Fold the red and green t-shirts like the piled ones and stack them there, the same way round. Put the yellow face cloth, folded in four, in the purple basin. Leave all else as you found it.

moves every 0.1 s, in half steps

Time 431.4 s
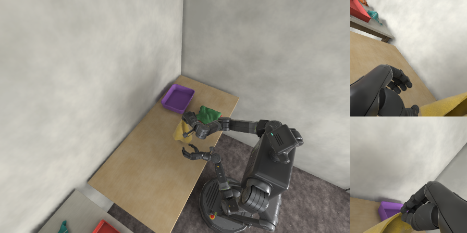C553 R524755440475582552465443574000t515540625i523552626m504553627r487547622l472549609e598770438 L530798408445521581583500556038t515477624i521425625m504423625r488423622l472421609e595812311

L498478532498490498500t500506501e468488546
L496480534498492498500m500501500e460486544
L494484534498492498500e460484542
L492484532498494498500e460482540
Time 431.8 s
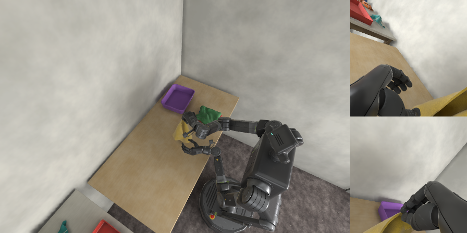C553 R524755440475582552465443574000t515540625i523552626m504553627r487547622l472549609e598770438 L529794415440523577579500561044t515483625i521423626m504423625r488423622l472421609e588810321

L492484532498494498500e462480540
L490486532498494498500e462478540
L490486532498494498500e462476540
L488486532498494498500e462472540
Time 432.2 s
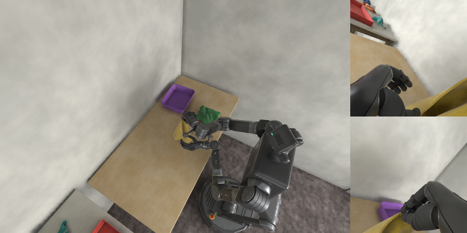C553 R524755440475582552465443574000t515540625i523552626m504553627r487547622l472549609e598770438 L526791422437525574576499565044t515483625i521423626m504424626r488423622l472421609e580805330

L488488530498494498500e466472536
L492492516e480482522
hold
hold
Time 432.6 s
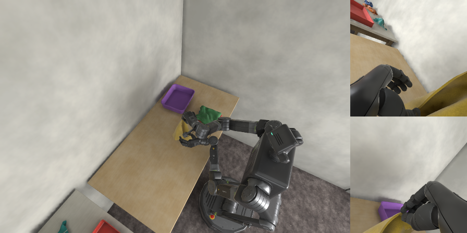C553 R524755440475582552465443574000t515540625i523552626m504553627r487547622l472549609e598770438 L524790426435526572574499567044t515483625i521423626m504424626r488423622l472421609e575801335

hold
L502498498
hold
L502498498
hold
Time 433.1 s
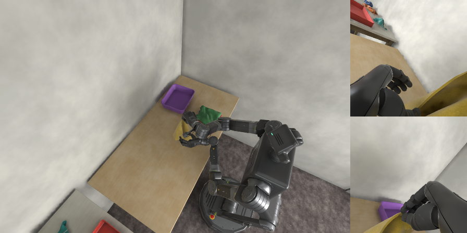C553 R524755440475582552465443574000t515540625i523552626m504553627r487547622l472549609e598770438 L525790426435526572574499567044t515483625i521423626m504424626r488423622l472421609e576801335

hold
R502496498
hold
L500498500
L496498508e490494508
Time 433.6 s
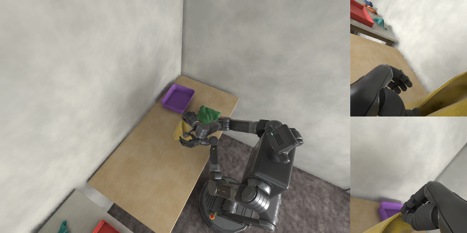C553 R524755440475582552465443574000t515540625i523552626m504553627r487547622l472549609e598770438 L525790426435526572574499567044t515483625i521423626m504424626r488423622l472421609e576801335

L492498516500500502500e482486514
L486500518e480482516
L484500516e480482514
L484500514e480484514
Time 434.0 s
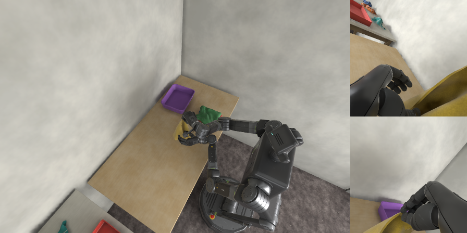C553 R524755440475582552465443574000t515540625i523552626m504553627r487547622l472549609e598770438 L522790430435526572574500567044t515483625i521423626m504424626r488423622l472421609e572798338

L482500512e478484512
L480504512e478484512
L482504510e482484510
L488502506e490490506
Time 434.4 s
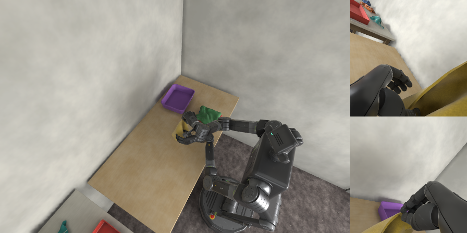C553 R524755440475582552465443574000t515540625i523552626m504553627r487547622l472549609e598770439 L518792433435525571574500567044t515483625i521423626m504424626r488423622l472421609e567794340

Le496496502
hold
hold
hold
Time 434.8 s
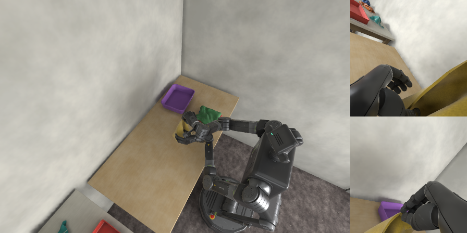C553 R524755440475582552465443574000t515540625i523552626m504553627r487547622l472549609e598770439 L517792434435526572574500567044t515483625i521423626m504424626r488423622l472421609e567794340

hold
hold
hold
hold
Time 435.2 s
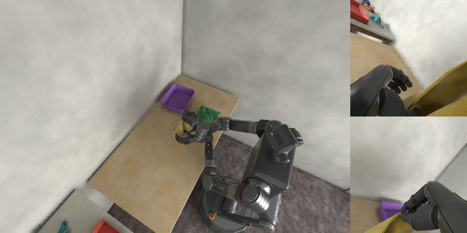C553 R524755440475582552465443574000t515540625i523552626m504553627r487547622l472549609e598770439 L517792434435526572574500567044t515483625i521423626m504424626r488423622l472421609e567794340

hold
hold
hold
hold
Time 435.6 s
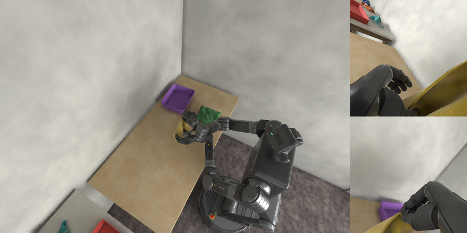C553 R524755440475582552465443574000t515540625i523552626m504553627r487547622l472549609e598770439 L517792434435526572574500567044t515483625i521423626m504424626r488423622l472421609e567794340

hold
hold
hold
hold
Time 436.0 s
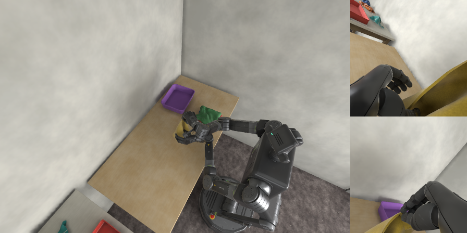C553 R524755440475582552465443574000t515540625i523552626m504553627r487547622l472549609e598770439 L517792434435526572574500567044t515483625i521423626m504424626r488423622l472421609e567794340

hold
hold
hold
hold
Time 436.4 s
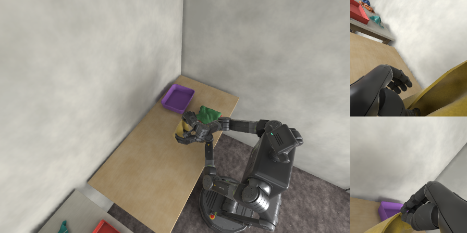C553 R524755440475582552465443574000t515540625i523552626m504553627r487547622l472549609e598770439 L517792434435526572574500567044t515483625i521423626m504424626r488423622l472421609e567794340

hold
hold
L500504496t500494500i500507500m500506500r500506500l500506500
L500512492t500489500m500511500r500511500l500511500e490498494
L498518490t500495500i500507500m500505500r500507500l500507500e484496492
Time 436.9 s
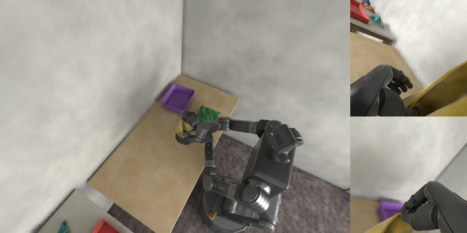C553 R524755440475582552465443574000t515540625i523552626m504553627r487547622l472549609e598770439 L517793433435526572574500567035t515478625i521428626m504429626r488428622l472426609e566794340

L498516492t500495500i500507500m500506500r500505500l500505500e486496492
L498518492t500498499i500504499m500501499r500505500l500505500e488498494
L498516490t500491498i500506498m500504499r500506500l500506500e488496492
L500516490t500499500i500502500m500501500r500501500l501501500e488496492
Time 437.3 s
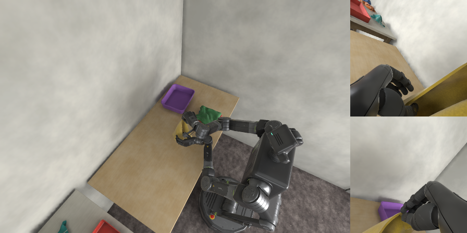C553 R524755440475582552465443574000t515540625i523552626m504553627r487547622l472549609e598770439 L516797432435526572574500567023t515472624i521435625m504434625r488436622l472434609e563793338

L500516490t500495499i500504500m500502500r500504500l501504500e490498490
L500518490500502502500t500502501i500499501m500500501r500498500l500497500e498506488
L500516490502502502500r500498500l500498500e506512486
L502516488504502502500
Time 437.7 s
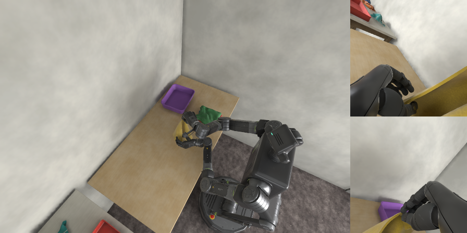C553 R524755440475582552465443574000t515540625i523552626m504553627r487547622l472549609e598770439 L516801430435525572575500567021t515471624i521436626m504434626r488436622l472433609e563794335

L504516488
L504516486502502502500i500499500
L504514488502502502500
L506516488502502502500
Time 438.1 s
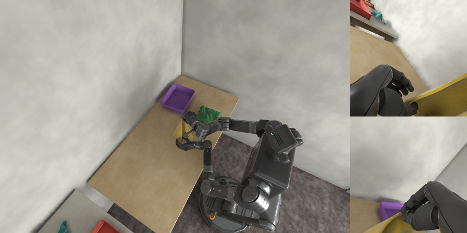C553 R524755440475582552465443574000t515540625i523552626m504553627r487547622l472549609e598770439 L516805427436522574576500566022t515472624i521435626m504434626r488434622l473432609e563796332

L506514488502502502500
L504508492
hold
hold
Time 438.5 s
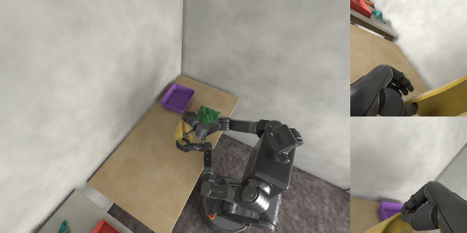C553 R524755440475582552465443574000t515540625i523552626m504553627r487547622l472549609e598770439 L517807426437521574576500565022t515472624i521435626m504434626r488434622l473432609e564797330

hold
hold
hold
hold
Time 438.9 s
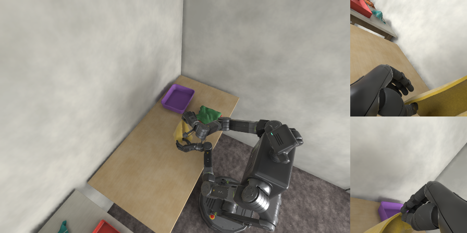C553 R524755440475582552465443574000t515540625i523552626m504553627r487547622l472549609e598770439 L517807426437521574576500565022t515472624i521435626m504434626r488434622l473432609e564797330

hold
hold
hold
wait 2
L502498500t500496500i500504500m500504500r500504500l500503500
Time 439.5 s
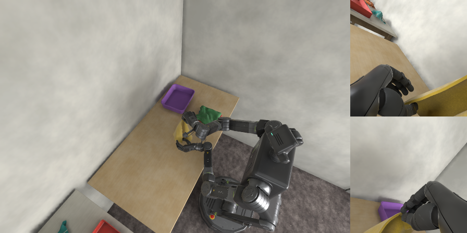C553 R524755440475582552465443574000t515540625i523552626m504553627r487547622l472549609e598770439 L517807426437521574576500565022t515472624i521435626m504434626r488434622l473432609e564797331

L502498502t500495500i500506500m500506500r500505500l500505500
L504498502t500495500i500506500m500506500r500506500l500505500
L504498502t500495500i500506500m500506500r500506500l500505500
L504498502t500495500i500506500m500506500r500506500l500505500
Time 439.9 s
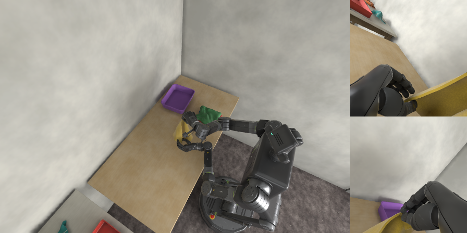C553 R524755440475582552465443574000t515540625i523552626m504553627r487547622l472549609e598770439 L517807427437521574576500565011t515466625i521441626m504441626r488440622l472438609e564797331

L504498502i500506500m500506500r500506500l500505500
L502498502t500495500i500507499m500507499r500506500l500505500
Lt500495500i500507499m500507499r500506500l500505500
Lt500494500i500507499m500506500r500506500l500505500
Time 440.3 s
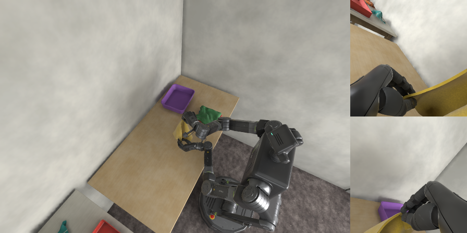C553 R524755440475582552465443574000t515540625i523552626m504553627r487547622l472549609e598770439 L518808427437521574576500565001t515463625i521447626m504448626r487448622l472444609e565797332

Lm500506499r500505500l500506500
Lt501483494i499509496m500506497l500506500
Lt503470488i498515494m501509495
Lt504461481i497520491m502512493
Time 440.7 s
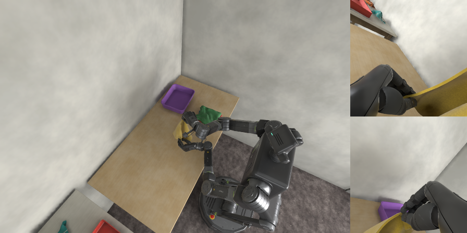C553 R524755440475582552465443574000t515540625i523552626m504553627r487547622l472549609e598770439 L518807427437521574576500565000t515463626i521450625m503449627r487453622l472451610e565797332

hold
hold
hold
hold
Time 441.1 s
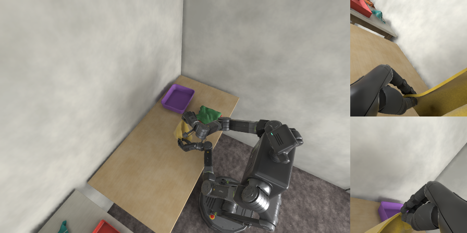C553 R524755440475582552465443574000t515540625i523552626m504553627r487547622l472549609e598770439 L518808427437521574576500565000t517462626i522450625m509449627r487453622l472451609e565797332

hold
hold
hold
hold
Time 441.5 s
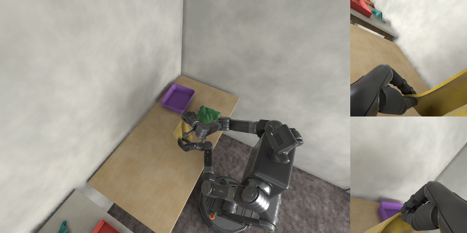C553 R524755440475582552465443574000t515540625i523552626m504553627r487547622l472549609e598770439 L518808427437521574576500565000t517462626i522450625m509449627r487453622l472451609e565797332

hold
hold
hold
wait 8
R502496498498492498500 L494488484492510496500
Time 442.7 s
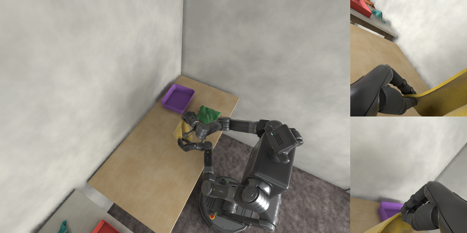C553 R524755440475582551464443574000t515540625i523552626m504553627r487547622l472549609e598770439 L518807427437522575577500564000t517462626i522450625m509449627r487453622l472451609e565797332

R504492500496484496500 L484478472484518494500
R506492500496482496500 L480474464482520492500
R504494500496480498500 L482472466482522492500e454486442
R504496500496480498500 L484472468482522492500e454480444
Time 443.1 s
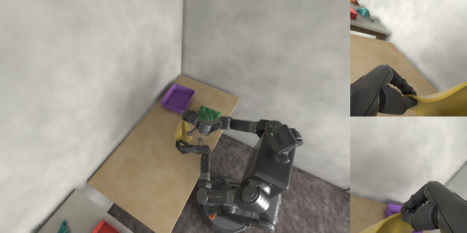C553 R525754440470584545453446570000t515541625i523552626m504553627r487547622l472549609e601771442 L514803420451536579586504551000t517462626i522450625m509449627r487453622l472451609e556796320

R506496500496482496500 L484472470480522492500e458478448
R506496500496480496500 L484470470480522492500e460474452
R508496500496480498500 L486470470482522492500e460470454
R508496500496482498500 L486470470482520496500e460468456
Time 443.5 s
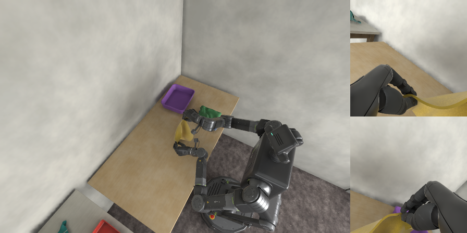C553 R525754440466586538442449564000t515541625i523552626m504553626r487547622l472549609e605772445 L511797414466550580593505536000t517462626i522450626m509449627r487453622l472451609e547791309

R508498500496482496500 L488472472480520500500
R508500500496484496500 L492470472478520502500
R510500498498484498500 L494468472478520504500
R512502498498484498500 L496470470478518506500
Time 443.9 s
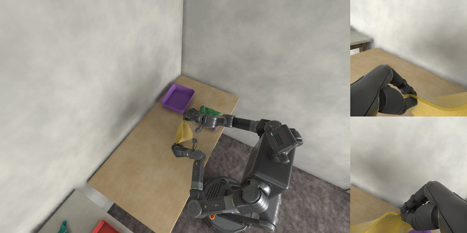C553 R527754439464588531433452557000t515541625i523552626m504553626r487547622l472549609e608773448 L509792408476562575597512521000t517462626i522450626m509449627r487453622l472451609e540783301

R514502496498486496500 L496468470478518506500
R516504496496486496500 L498468470476520506500
R516504494496484498500 L500468472478520506500
R516504496498484498500 L502468472478520506500
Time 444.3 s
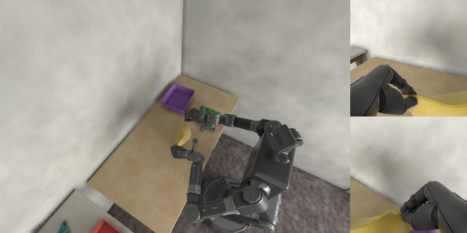C553 R530756438463589525426455550000t515541625i523552626m504553626r487547622l472549609e612775450 L509786401483573567598519505000t517462626i522450626m509449627r487453622l472451609e534775295

R518506496498486496500 L504468474478518506500e476454474
R518508496498486496500 L506470478478518506500
R516508494498484496500 L506474482478518506500
R518508494498486496500 L508474482478518510500
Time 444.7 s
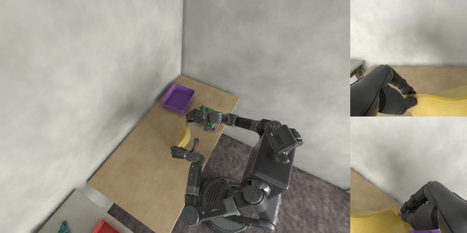C553 R533758437463591520419458542000t515541625i523552626m504553626r487547622l472549609e616777452 L509781396487582556597523488000t517462626i522450626m509449627r487453622l472451609e530766290

R518510494498488496500 L510474482478518512500
R518514494498490496500 L512474482480518512500
R518516494498490496500 L512474484480518514500
R518518494498488496500 L514474484480518514500
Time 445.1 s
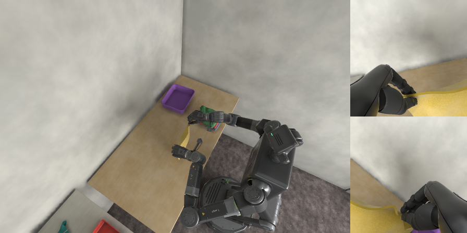C553 R536761435465592516415461536000t515541625i523552626m504553626r487547622l472549609e621779453 L511776392485588545591530471000t517462625i522450626m509449627r487453622l472451609e528760288

R518520494498488496500 L514476486480518514500
R518524494498490496500 L516478486480518514500
R520524492498490496500 L516478488480518514500e492468494
R520526492498488496500 L518478488480516514500e492468498
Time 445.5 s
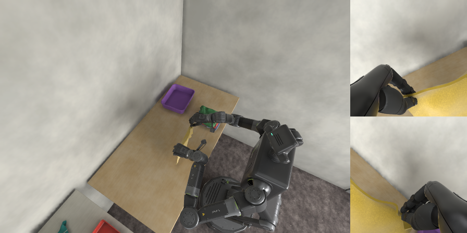C553 R540767434466593512411464529000t515541625i523552626m504553626r487547622l472549609e626782454 L514772389481592533583534455000t517462625i522450626m509449627r487453622l472451609e526754286

R520524494498490496500 L518480490482516512500e494474502
R512516496498494498500 L512488494488510508500e496486500
hold
hold
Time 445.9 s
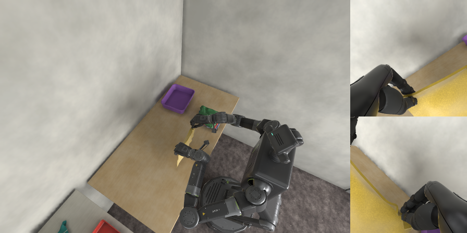C553 R542770433467594509410466526000t515541625i523552626m504553626r487547622l472549609e630784455 L516770388478593528578534448000t517461625i522450626m509449627r487453622l472451609e525750286

hold
hold
L504498500
L506498502
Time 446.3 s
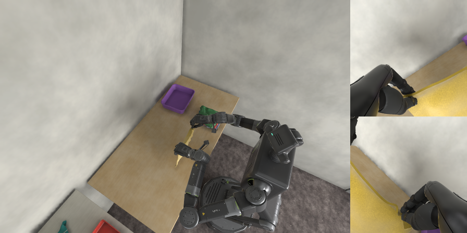C553 R542770433467594509410466526000t515541625i523552626m504553626r487547622l472549609e630784455 L516770388478593528578534448000t517461625i522450626m509449627r487453622l472451609e525750286

hold
hold
hold
hold
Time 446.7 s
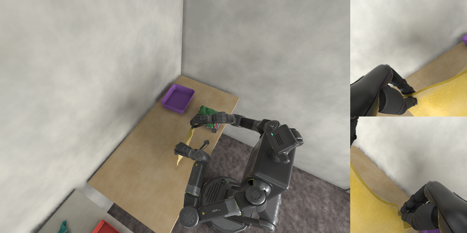C553 R542770433467594509410466526000t515541625i523552626m504553626r487547622l472549609e630784455 L516770388478593528578534448000t517461625i522450626m509449627r487453622l472451609e525750287

hold
hold
hold
hold
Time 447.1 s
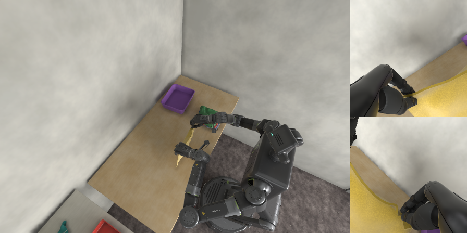C553 R542770433467594509410466526000t515541625i523552626m504553626r487547622l472549609e630784455 L516770388478593528578534448000t517461625i522450626m509449627r487453622l472451609e525750287

hold
hold
hold
hold
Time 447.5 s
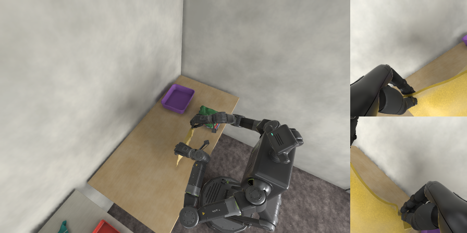C553 R542770433467594509410466526000t515541625i523552626m504553626r487547622l472549609e630784455 L516770388478593528578534448000t517461625i522450626m509449627r487453622l472451609e525750287

hold
hold
hold
hold
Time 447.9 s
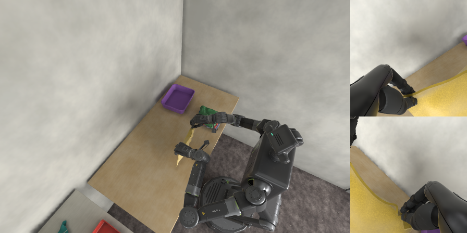C553 R542770433467594509410466526000t515541625i523552626m504553626r487547622l472549609e630784455 L516770388478593528578534448000t517461625i522450626m509449627r487453622l472451609e525750287

hold
hold
hold
hold
